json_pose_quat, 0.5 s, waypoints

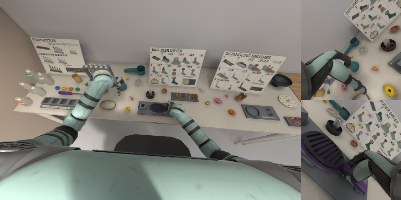R 413 -114 26, 3 3 -100, 100 1 3, 19, tips 15 22 104, 19 54 106, 4 54 105. L 452 220 204, -1 0 -100, -100 2 1, 81, tips 13 10 103, 18 -89 104, 3 -89 105. Base. Camera 68 5 722, 51 3 -86, 7 -100 0
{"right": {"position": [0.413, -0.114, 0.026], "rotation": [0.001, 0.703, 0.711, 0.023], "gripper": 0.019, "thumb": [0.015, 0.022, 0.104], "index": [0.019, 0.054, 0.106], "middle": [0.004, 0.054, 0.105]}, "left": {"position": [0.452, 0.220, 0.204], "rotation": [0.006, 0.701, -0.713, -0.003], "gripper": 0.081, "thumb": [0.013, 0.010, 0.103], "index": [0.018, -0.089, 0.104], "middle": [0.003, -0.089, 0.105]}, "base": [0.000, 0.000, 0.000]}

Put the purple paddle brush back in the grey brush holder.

{"right": {"position": [0.412, -0.113, 0.024], "rotation": [0.004, 0.701, 0.713, 0.014], "gripper": 0.005, "thumb": [0.019, 0.058, 0.086], "index": [0.016, 0.027, 0.093], "middle": [0.004, 0.043, 0.101]}, "left": {"position": [0.452, 0.220, 0.205]}, "base": [0.000, -0.001, 0.001]}
